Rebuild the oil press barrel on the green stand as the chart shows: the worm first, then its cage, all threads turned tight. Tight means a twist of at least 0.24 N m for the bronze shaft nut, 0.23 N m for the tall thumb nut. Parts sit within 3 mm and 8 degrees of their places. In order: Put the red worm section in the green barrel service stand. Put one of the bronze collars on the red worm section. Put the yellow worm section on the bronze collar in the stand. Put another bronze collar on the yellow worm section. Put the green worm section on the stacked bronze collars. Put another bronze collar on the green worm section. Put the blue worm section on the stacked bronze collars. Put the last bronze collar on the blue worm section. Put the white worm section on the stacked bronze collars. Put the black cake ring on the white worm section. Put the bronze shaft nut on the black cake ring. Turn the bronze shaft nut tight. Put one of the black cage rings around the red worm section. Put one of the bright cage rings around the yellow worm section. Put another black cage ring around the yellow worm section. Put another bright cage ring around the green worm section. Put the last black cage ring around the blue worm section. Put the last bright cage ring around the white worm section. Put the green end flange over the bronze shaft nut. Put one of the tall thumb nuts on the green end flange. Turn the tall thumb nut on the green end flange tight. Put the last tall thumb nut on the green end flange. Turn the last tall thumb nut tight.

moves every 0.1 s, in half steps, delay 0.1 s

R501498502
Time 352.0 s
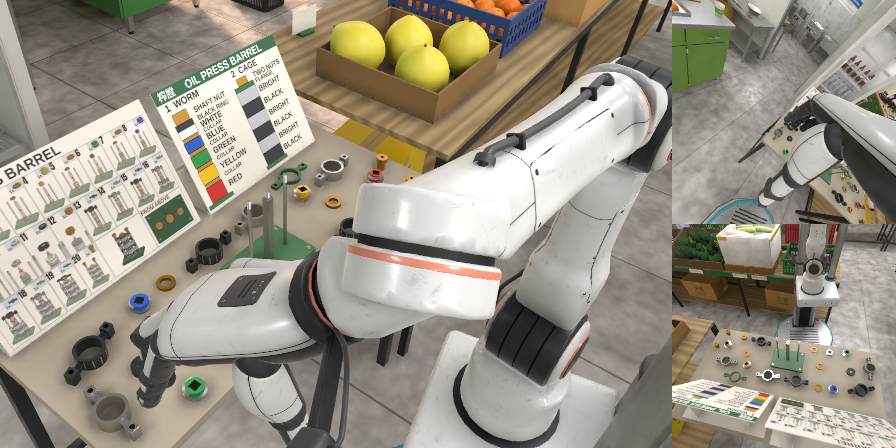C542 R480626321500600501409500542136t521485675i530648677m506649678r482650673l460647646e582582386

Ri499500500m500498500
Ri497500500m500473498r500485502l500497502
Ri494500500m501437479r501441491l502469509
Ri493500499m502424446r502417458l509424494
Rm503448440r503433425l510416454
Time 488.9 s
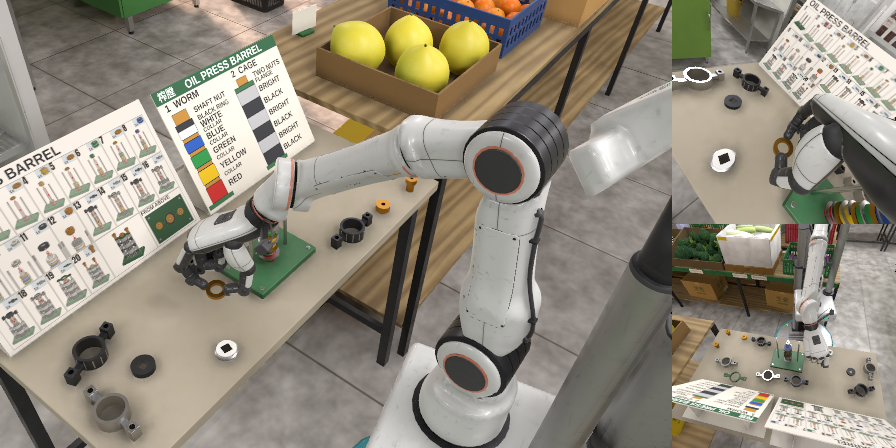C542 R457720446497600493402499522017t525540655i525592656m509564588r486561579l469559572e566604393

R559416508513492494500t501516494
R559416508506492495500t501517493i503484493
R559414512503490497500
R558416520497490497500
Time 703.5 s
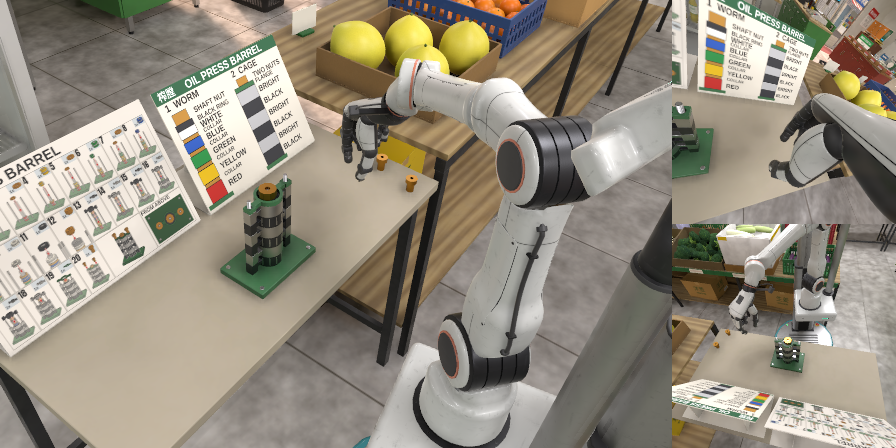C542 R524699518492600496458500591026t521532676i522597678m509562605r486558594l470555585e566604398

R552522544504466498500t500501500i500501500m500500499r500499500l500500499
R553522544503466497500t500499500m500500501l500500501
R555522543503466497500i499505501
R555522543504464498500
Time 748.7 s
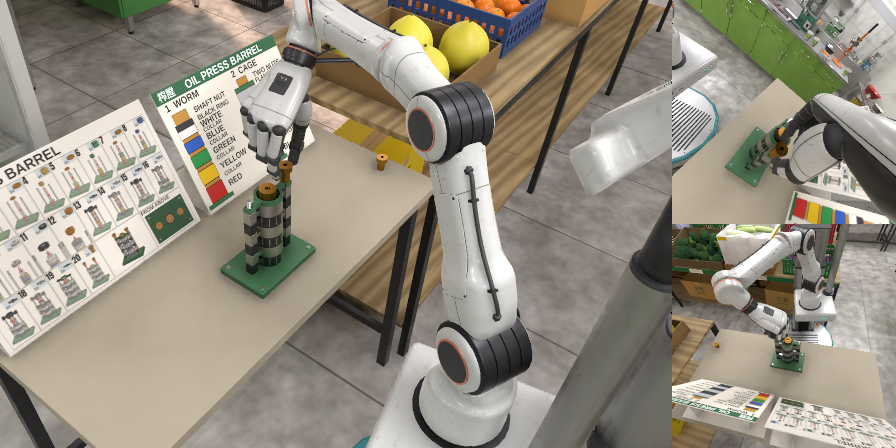C542 R485683492500600500449500414018t522539677i522594678m509562605r486557594l470555585e545616431

Ri500494500
R501498497500504500500t499499500i500494500
Rt499500500i500498500
R502498499500506500500t500511498i501490497m500500498r500500498l500500499
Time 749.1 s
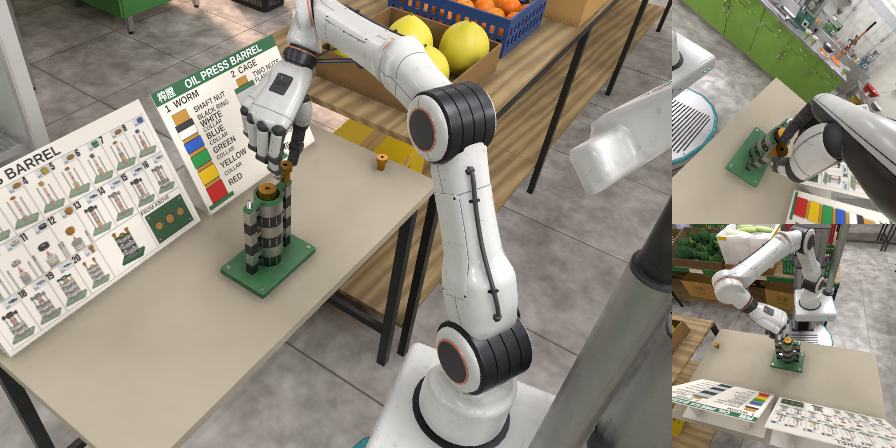C542 R485683492500600500447500415014t521540677i522589679m509562606r486557594l470555585e546616431

R502500499500520500500t502522494i503481493m500499495r500500496l501500496
R502498499501538502500t503528491i504474490r500500496
R502498499501556502500m500500495r500500496l501501496
R502498499503568501500t504527491i504474490m500500495r500500496l501501496
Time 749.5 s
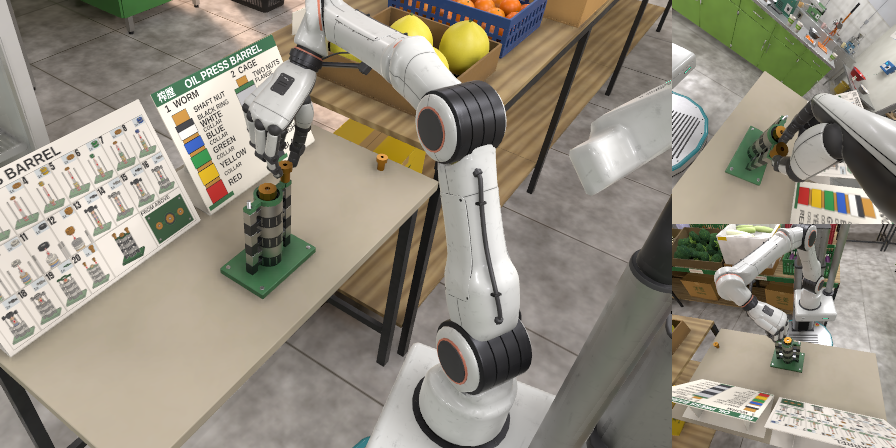C542 R485683492501600499427500432010t520543676i522587678m509561600r486557589l470556580e550613426

R502498499503574501500r500501496
R502498499503576503500t505527492m500500496r500501496l500501497
R502498499503576503500t506527492m500500496r500501496l500501497
R502498499503576503500
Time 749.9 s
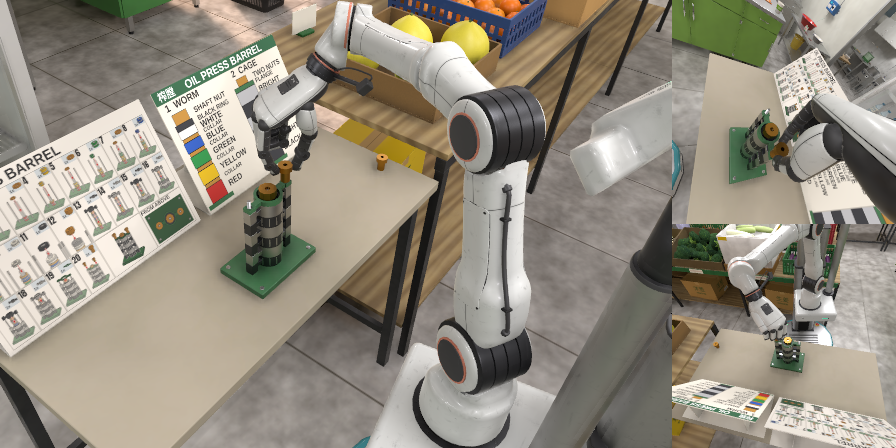C542 R485683492501600499402501482010t519543676i522587678m509562595r486558584l470557576e558607410

R502498499503574503500t507527491m500500496r500501496l500501497
R502498499504572500500
R504498498504568500500m500501497r499502498l500501498
R504498498504564500500
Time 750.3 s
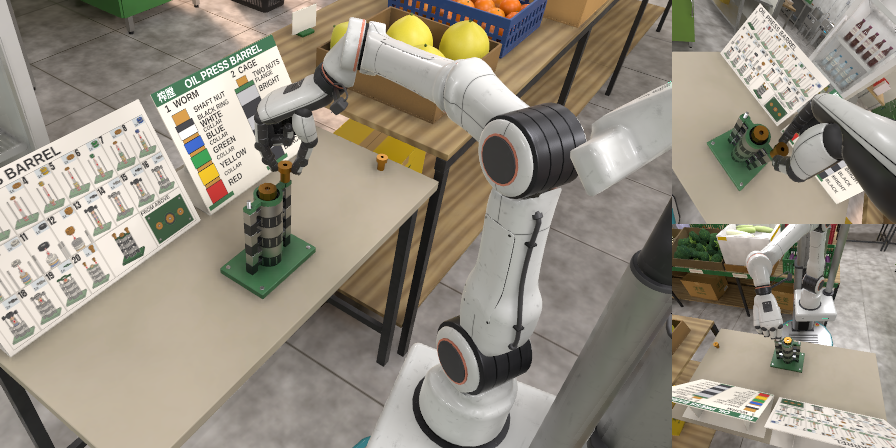C542 R485683492501600499406501535010t520544676i522587678m509562591r486559580l469558573e565604396

R503498497504558500500i504474491m500502498r499502499l500501499
R503498497504554500500
R503500497502552499500
R502500499502550499500
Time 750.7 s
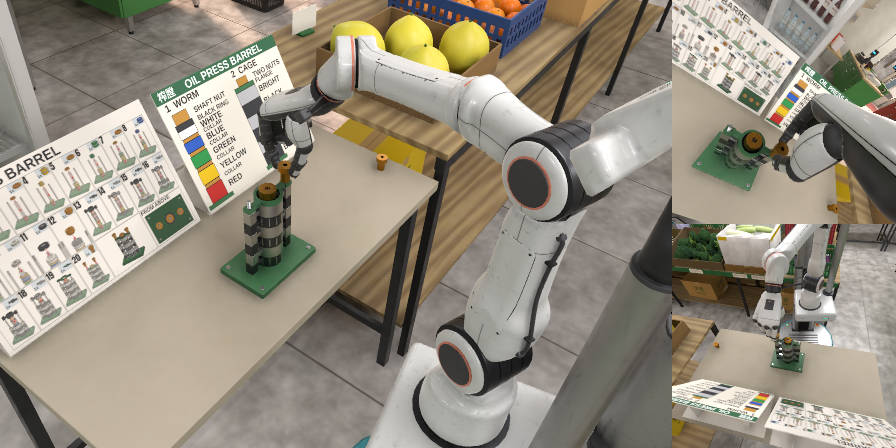C542 R485683492500600499428500570010t520544676i522588678m509564589r485561580l469560572e569604388

R501498497502548499500
R501498497502550499500
R501500497501552497500
R501500497501554497500
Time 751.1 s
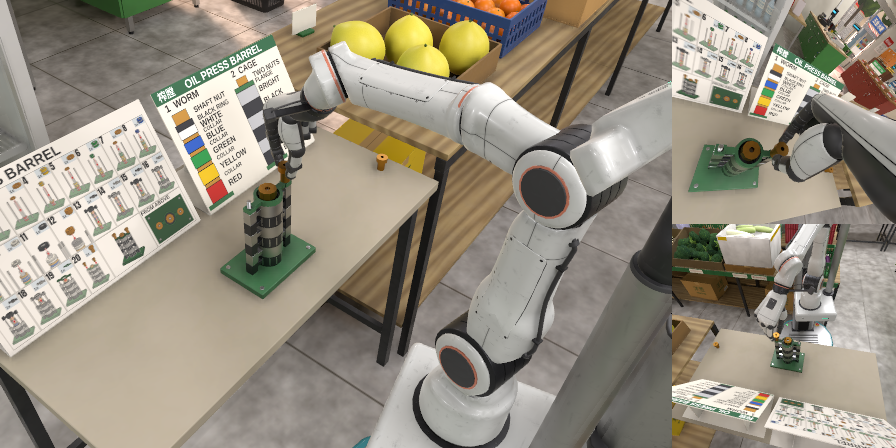C542 R485683492499600500459500591010t520544676i522588678m509564589r485561580l469560572e571604387

R502498499501560497500
R502498499501568497500
R501498497500574496500
R501498497498576496500
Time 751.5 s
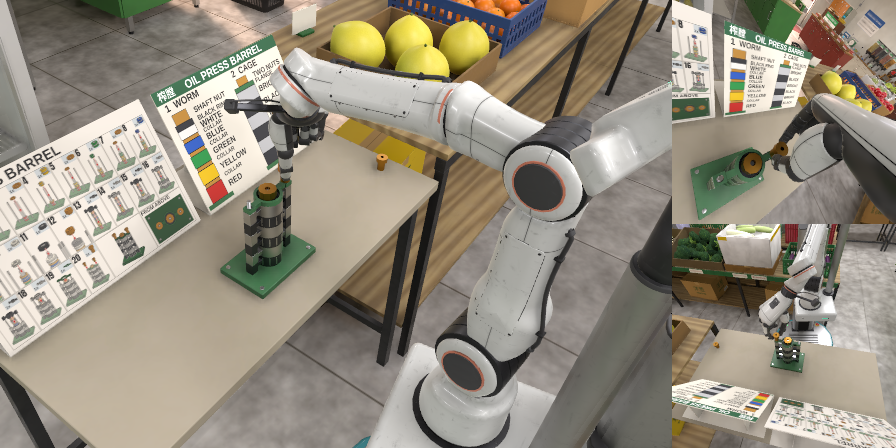C542 R485683492499600500507500600010t521544676i522588678m509564589r485561580l469560572e566604392

R502498499499576498500
R502498499499576498500
R501498497498576496500
R499498498498576496500
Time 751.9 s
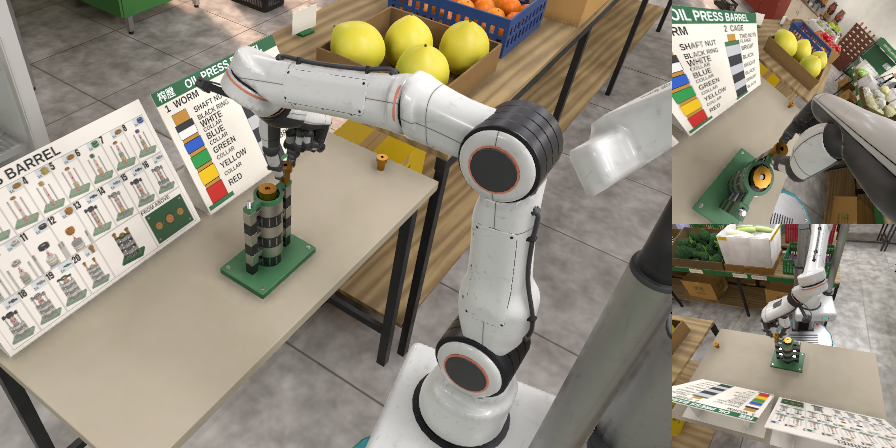C542 R485683492499600501560500580010t522544676i522587678m509564589r485561580l469560572e553606401

R500498500497576497500
R502498499497576497500
R502498499497574499500
R502498499497576499500
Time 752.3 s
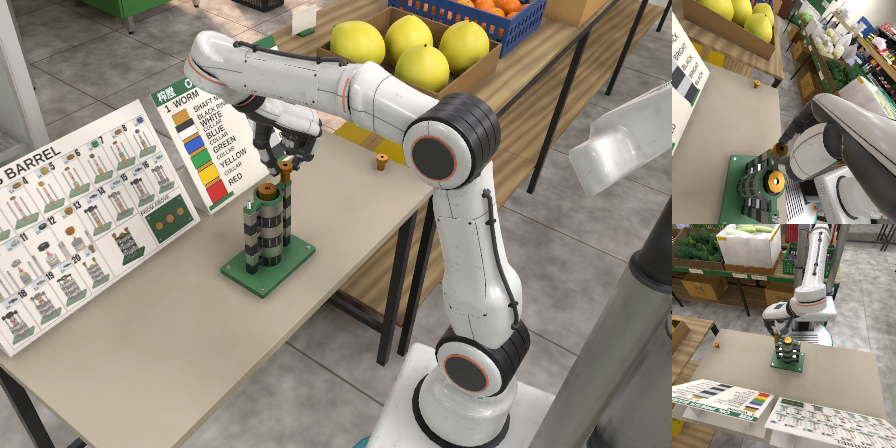C542 R485683492500600501593500535010t521544676i522587678m509564589r485561580l469560572e539611413

R502498499497572499500
R502498499497562499500
R502498499498544501500
R502498499498522501500
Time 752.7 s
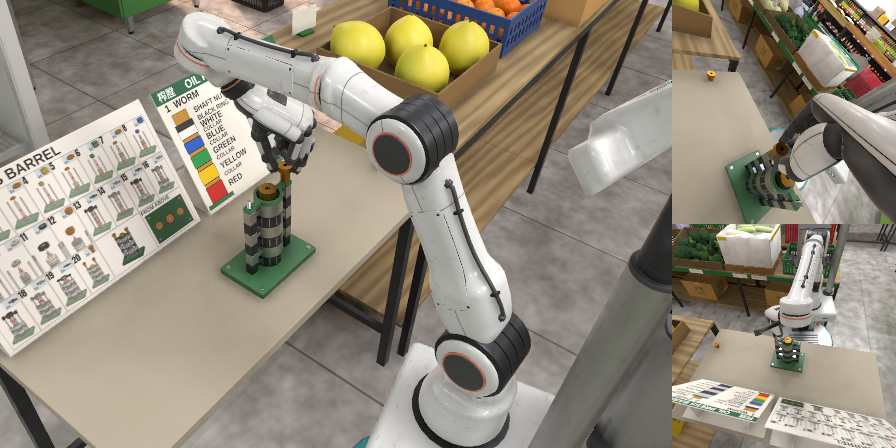C542 R485683492500600500600500491010t521544676i522587678m509564589r485561580l469560572e530618422

hold
hold
R501498497500500500500
hold
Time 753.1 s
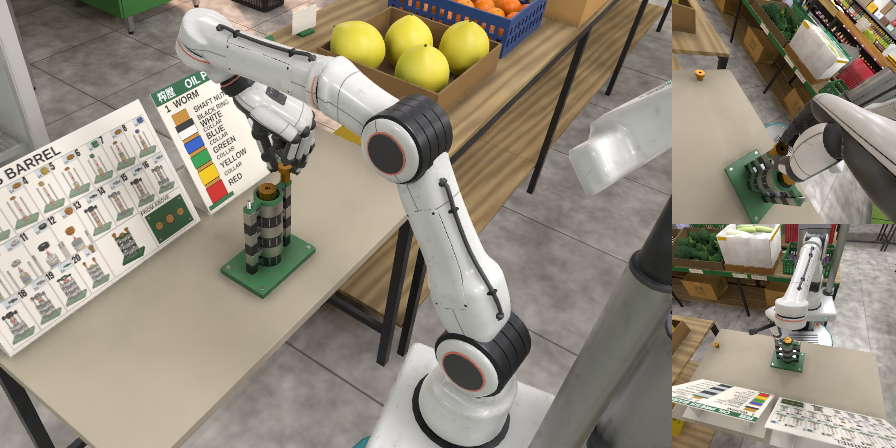C542 R485683492500600500599500489010t521544676i522587678m509564589r485561580l469560572e530619423

Rt503515496i502485495
R502498499500502500500t500501500i500499500
Rt500499500i500501500
R502498499500504500500t500499500i500501500
